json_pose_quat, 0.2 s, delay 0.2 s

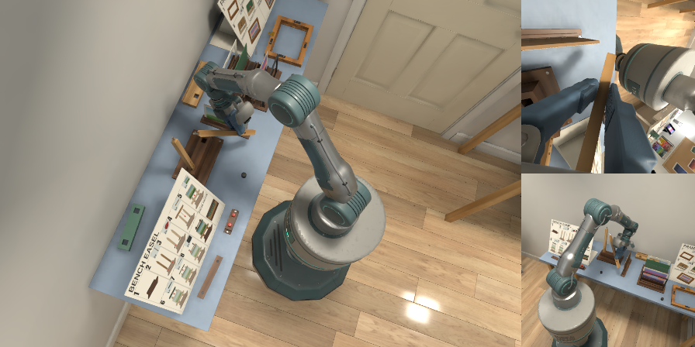R 349 -314 171, -42 36 -83, -60 57 55, 17. Base. Camera 428 329 1525, -10 -33 -94, -99 5 9
{"arm": {"position": [0.349, -0.314, 0.171], "rotation": [0.124, 0.381, -0.878, -0.261], "gripper": 0.017}, "base": [0.000, 0.000, 0.000]}

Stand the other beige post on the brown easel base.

{"arm": {"position": [0.404, -0.321, 0.180], "rotation": [-0.021, 0.419, -0.856, -0.302], "gripper": 0.008}}
